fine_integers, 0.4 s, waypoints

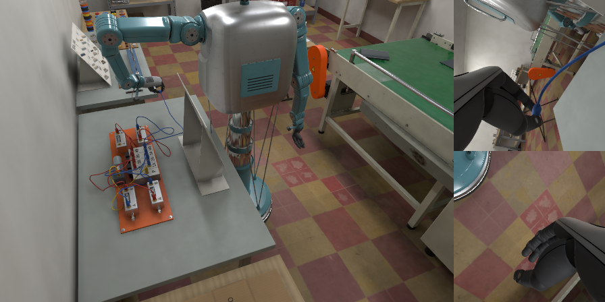R -22 -415 569, -68 -22 -70, 73 -11 -67, 25, tips 15 27 124, 21 67 125, 4 67 126. L 232 361 979, 47 -31 -82, 1 94 -35, 2, tips 13 -34 124, 16 -57 126, 7 -45 62. Base. Camera -1169 556 1795, 69 -28 -67, -37 -93 2
-2171,-41529,56912,-18721,-18301,9847,2501,1507,2684,12412,2105,6653,12523,416,6717,12562,23184,36072,97867,-1066,26108,-4707,205,1251,-3370,12411,1594,-5669,12565,655,-4479,6239,0,0,0

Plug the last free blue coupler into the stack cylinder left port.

-2172,-41522,56918,-18720,-18300,9847,2532,1517,2665,12416,2104,6672,12527,417,6744,12496,20737,37802,100325,-5095,26106,-5792,54,1450,-4117,12214,1693,-4918,12259,640,-4485,6298,-10,2,1
